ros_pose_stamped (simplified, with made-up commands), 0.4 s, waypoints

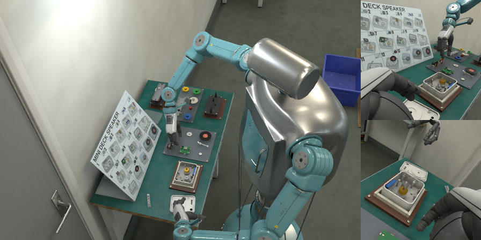R 353 -321 886, -22 13 -97, 50 86 0, 24, tips 16 19 124, 16 72 124, 6 44 74. L 390 78 927, -64 -38 -67, -51 86 0, 96, tips 15 12 123, 21 -106 124, 4 -106 125. Base. Camera 556 856 2367, -12 -65 -75, -97 25 -6
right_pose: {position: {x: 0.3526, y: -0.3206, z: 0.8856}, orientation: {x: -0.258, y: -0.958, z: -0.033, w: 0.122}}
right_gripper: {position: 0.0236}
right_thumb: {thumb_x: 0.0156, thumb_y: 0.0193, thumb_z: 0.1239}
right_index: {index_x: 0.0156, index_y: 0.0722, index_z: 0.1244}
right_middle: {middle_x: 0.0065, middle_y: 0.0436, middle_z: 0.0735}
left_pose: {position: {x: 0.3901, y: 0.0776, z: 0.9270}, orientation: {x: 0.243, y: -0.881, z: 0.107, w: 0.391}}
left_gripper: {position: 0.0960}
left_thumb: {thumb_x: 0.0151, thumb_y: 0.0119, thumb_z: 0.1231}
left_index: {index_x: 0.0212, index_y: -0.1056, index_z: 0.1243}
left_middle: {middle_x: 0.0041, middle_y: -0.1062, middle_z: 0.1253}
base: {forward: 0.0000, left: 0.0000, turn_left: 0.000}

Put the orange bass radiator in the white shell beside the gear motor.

right_pose: {position: {x: 0.3652, y: -0.3888, z: 0.8751}, orientation: {x: -0.252, y: -0.952, z: -0.045, w: 0.167}}
right_gripper: {position: 0.0293}
right_thumb: {thumb_x: 0.0153, thumb_y: 0.0170, thumb_z: 0.1246}
right_index: {index_x: 0.0154, index_y: 0.0777, index_z: 0.1252}
right_middle: {middle_x: 0.0065, middle_y: 0.0436, middle_z: 0.0748}
left_pose: {position: {x: 0.3904, y: 0.0777, z: 0.9272}, orientation: {x: 0.243, y: -0.881, z: 0.107, w: 0.391}}
base: {forward: -0.0002, left: 0.0000, turn_left: 0.000}
